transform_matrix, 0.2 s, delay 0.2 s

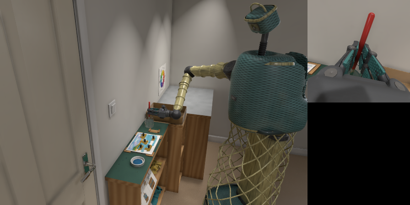R 645 -508 148, 87 -50 0, -50 -87 1, 12. Camera 1033 1162 944, -23 -89 -38, -97 24 1
matrix: -0.001 -0.498 0.867 0.645 0.007 -0.867 -0.498 -0.508 1.000 0.005 0.004 0.148; gripper: 0.012

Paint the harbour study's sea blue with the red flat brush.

matrix: 0.002 -0.498 0.867 0.646 0.005 -0.867 -0.498 -0.507 1.000 0.005 0.001 0.190; gripper: 0.000
